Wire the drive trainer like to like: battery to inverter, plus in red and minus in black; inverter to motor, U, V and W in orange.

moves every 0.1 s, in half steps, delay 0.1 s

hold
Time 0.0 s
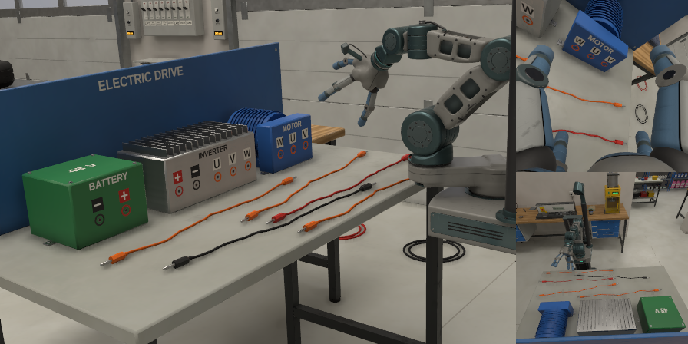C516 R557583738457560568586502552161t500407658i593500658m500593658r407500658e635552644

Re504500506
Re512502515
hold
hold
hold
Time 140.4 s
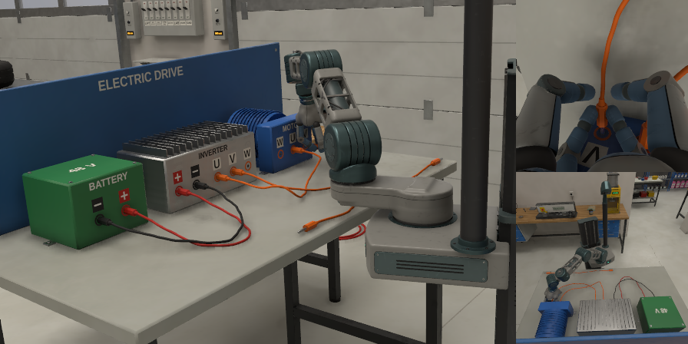C516 R538631785518595525402520495027t500474654i529500651m500519657r480500657e534559699

R499502502516492516500e521488461
R497502501520490522500
R496504505522490524500
R494504506523490527500
R489500509521490526500
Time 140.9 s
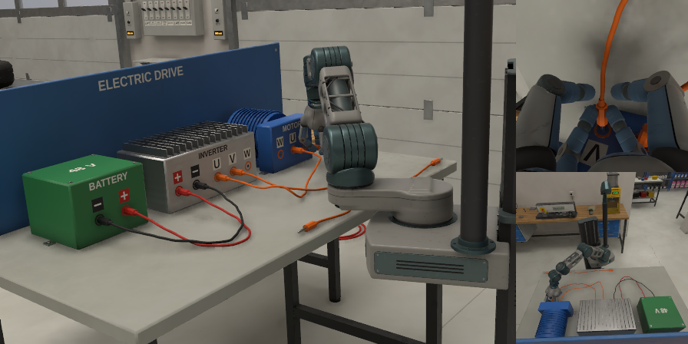C516 R538632786502592538401506490026t500474654i529500651m500519656r480500657e539557692

R483500513518490521500
R477498518515492513500
R472496522
R463496528505496504500
R458496532t500501500i503500501
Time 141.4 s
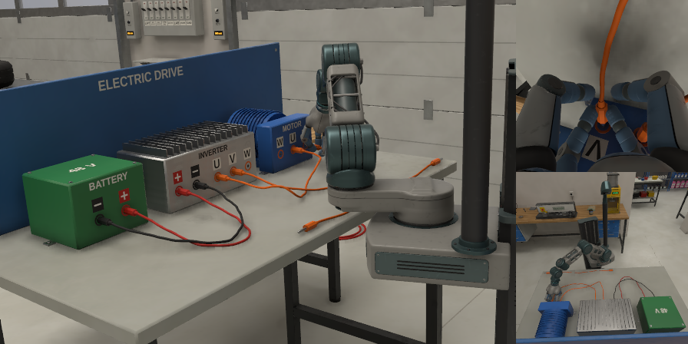C516 R538633786490588546401495487026t500474654i529500651m500519656r481500657e545555688

R454494535
R454494535i502500501
hold
R489502509
R488504511
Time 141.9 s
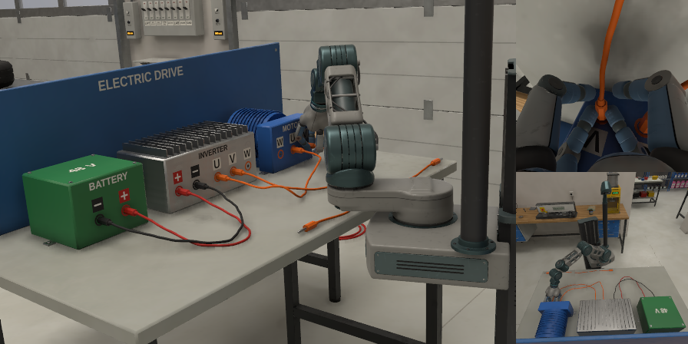C516 R533632789488587548401494485025t500475654i532500652m500518656r480500657e543556689

hold
R492502506
R500502500
R503502497
R503502497
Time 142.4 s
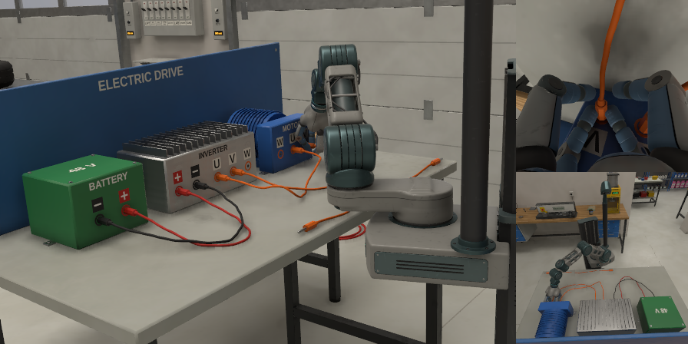C516 R533632789487587548401494485025t500475654i532500652m500519656r480500657e544556689

R503502497
hold
R505502497
Rm500462472r541500471
R503502497m500485493r516500493
Rt500501500i499500500m500500499r499500500
R503498499t500502500i496500500m500499500r501500500
R503494499i493500499m500498499r502500499
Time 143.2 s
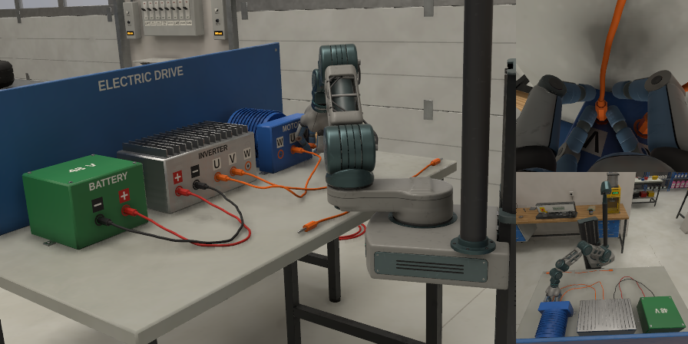C516 R533632789487587548401494485027t500476654i531500652m500521657r477500659e544555689

R510478495i491500499
R523462487
R547446478494504500500i495500500m500496498
R567442470487508500500t500498501i501500502m500506500r494500500e525478481
R583446466484518503500t500495502i505500504m500510501r490500500e531482489
